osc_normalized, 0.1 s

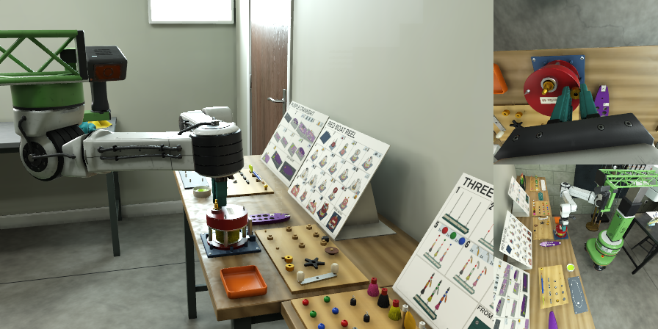R 731 108 113, 0 0 -100, -2 100 0, 19. Base. Camera 372 -1070 564, 34 90 -27, 94 -35 -1

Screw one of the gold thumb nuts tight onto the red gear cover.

[0.000, 0.000, 0.000, 0.000, 0.000, -0.334, 0.99, 0.000, 0.000, 0.000]
